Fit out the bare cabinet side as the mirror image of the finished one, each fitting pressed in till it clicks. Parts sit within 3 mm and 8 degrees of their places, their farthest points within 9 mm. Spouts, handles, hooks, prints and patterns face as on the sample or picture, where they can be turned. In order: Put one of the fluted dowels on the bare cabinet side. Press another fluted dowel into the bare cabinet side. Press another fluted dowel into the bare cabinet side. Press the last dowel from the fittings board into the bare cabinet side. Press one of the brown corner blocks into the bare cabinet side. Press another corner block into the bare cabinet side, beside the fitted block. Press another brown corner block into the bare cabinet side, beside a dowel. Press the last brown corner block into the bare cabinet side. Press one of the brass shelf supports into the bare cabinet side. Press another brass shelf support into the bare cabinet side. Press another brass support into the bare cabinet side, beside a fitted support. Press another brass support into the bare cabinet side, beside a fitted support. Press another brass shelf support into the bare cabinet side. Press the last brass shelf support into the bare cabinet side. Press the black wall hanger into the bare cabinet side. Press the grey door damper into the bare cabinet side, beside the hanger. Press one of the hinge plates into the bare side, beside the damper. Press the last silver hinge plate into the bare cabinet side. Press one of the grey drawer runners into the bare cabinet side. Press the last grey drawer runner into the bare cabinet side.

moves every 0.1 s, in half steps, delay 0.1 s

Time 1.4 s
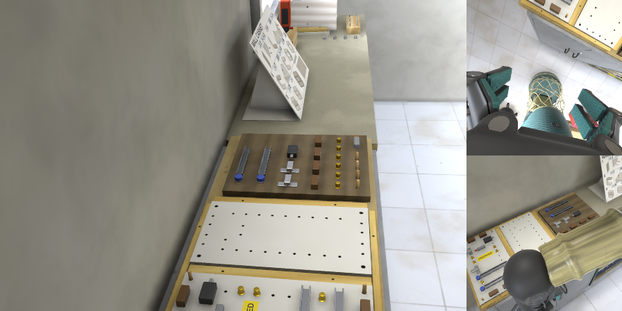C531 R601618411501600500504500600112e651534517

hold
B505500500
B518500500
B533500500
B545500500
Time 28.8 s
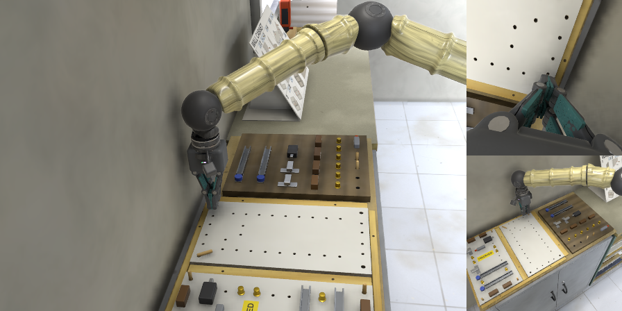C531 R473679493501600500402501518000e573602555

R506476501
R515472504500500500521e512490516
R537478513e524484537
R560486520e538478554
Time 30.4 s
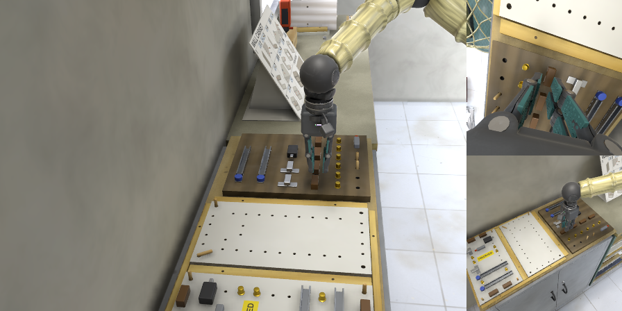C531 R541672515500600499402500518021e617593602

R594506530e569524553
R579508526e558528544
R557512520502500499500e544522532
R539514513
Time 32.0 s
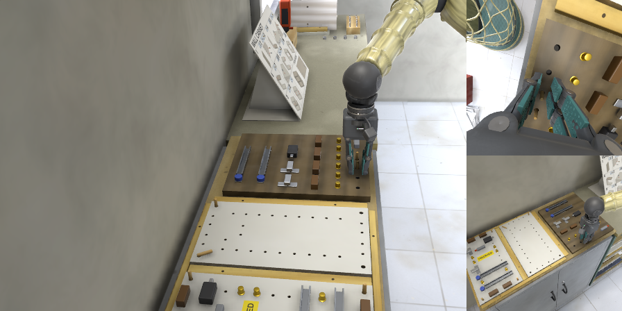C531 R564682523501600500402501518021e635602617

R502502499
hold
hold
R499500498500500500479
hold
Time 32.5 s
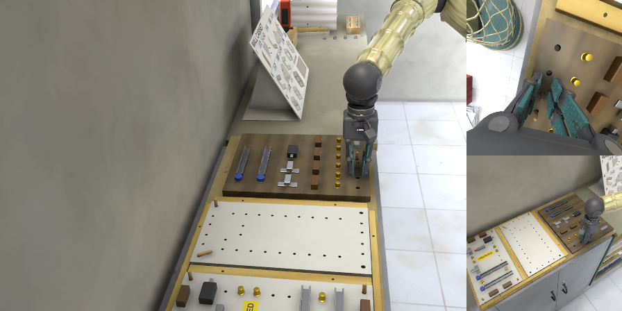C531 R564682523501600500402501518021e635602617

hold
hold
R502496499
R502480499
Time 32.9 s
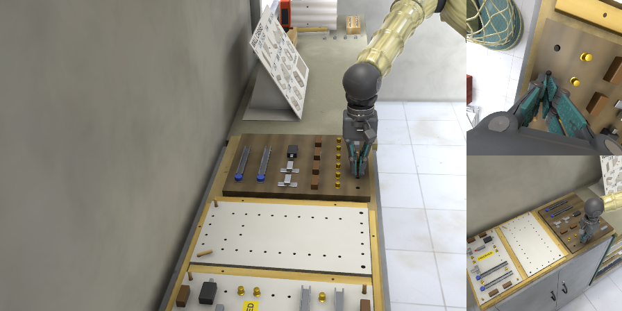C531 R564682523501600500402501518006e635602617

R500464497
R500456493e503490498
R498454484
R494464465
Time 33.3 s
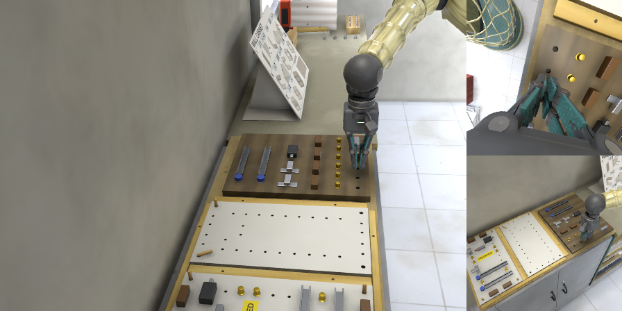C531 R564676522501600500402501518006e636600617

R491474440
R485486416
R484492400e428458436
R483498396e425464431
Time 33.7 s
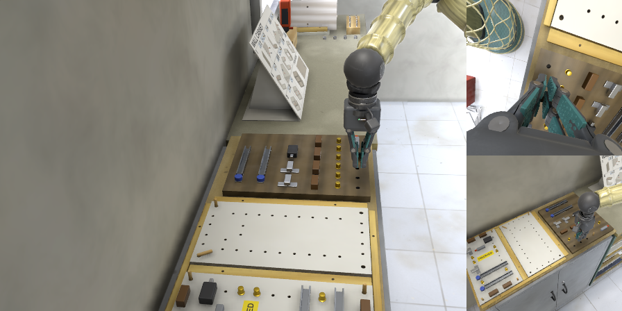C531 R562670510501600500402501518006e628591608

R483502396497500500500e428464426
R483500396e430464422
R484500395e432470418
R482500394e435474416
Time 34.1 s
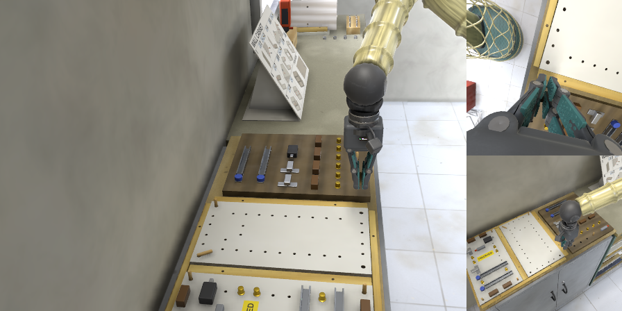C531 R558670488501600500402501518006e611582591

R483500396e439478413
R483500396e443480413
R483500396e446486410
R483502396e451490410
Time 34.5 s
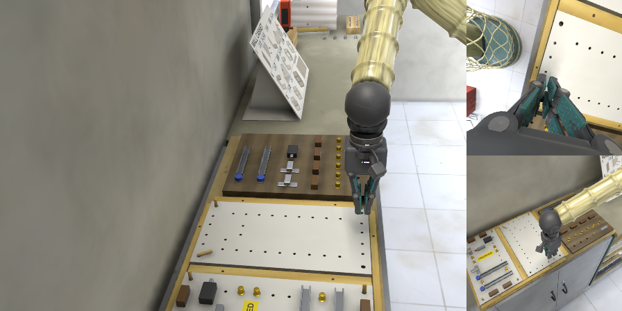C531 R554670465501600500402501518006e597577571

R482506399e454494410
R484512407e457498418
R487518422e463504430
R491524444e472508449
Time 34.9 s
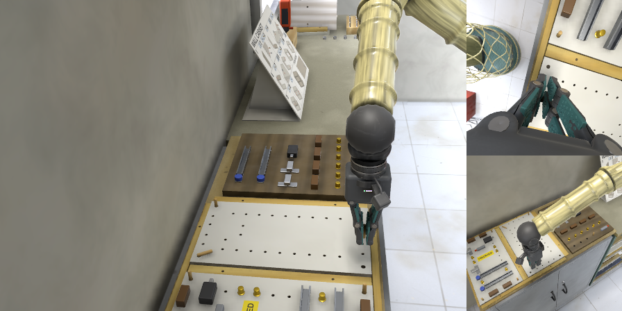C531 R550671443502600500402502518006e586575551

R493526463e479512465
R495526479
R497522490
R500512497
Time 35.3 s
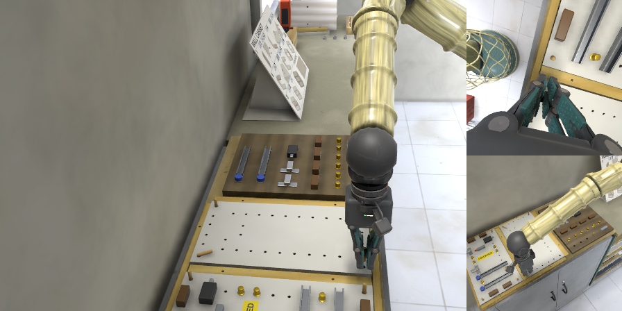C531 R549676434501600500402501518006e581577542

hold
hold
hold
R500502500
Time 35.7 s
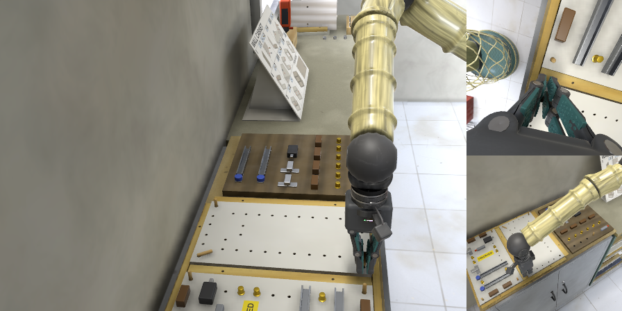C531 R549678434501600500402501518006e581578542

R500504503
R500506503
R500506500
R502508499
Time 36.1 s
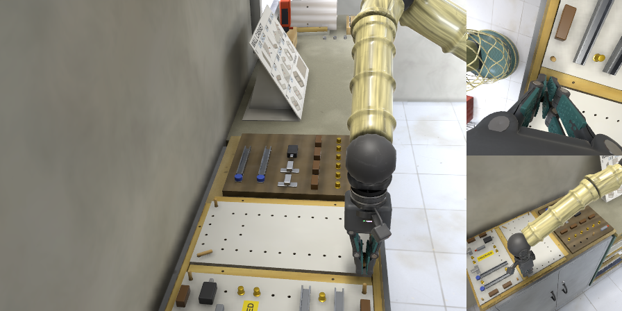C531 R549679434501600500402501518006e581578542

R502510499
R500512500
R500514500
R500514500
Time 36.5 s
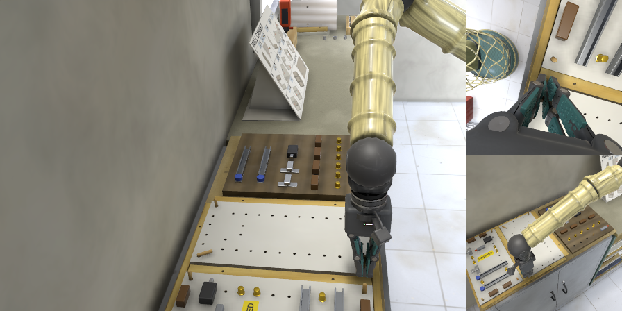C531 R549681434501600500402501518006e580578541

hold
hold
R500508500499500498510
R500508500499500498509
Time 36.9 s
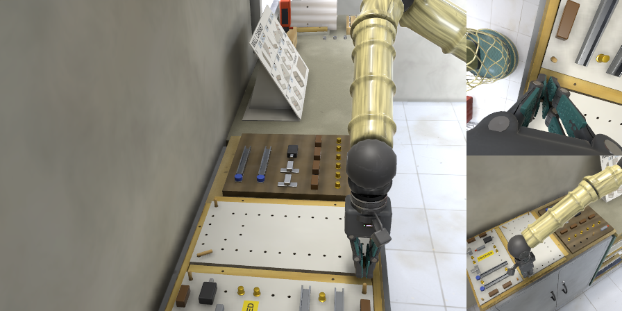C531 R549681434501600500402501518006e580578541

hold
hold
R502490499
R502476499e505494506
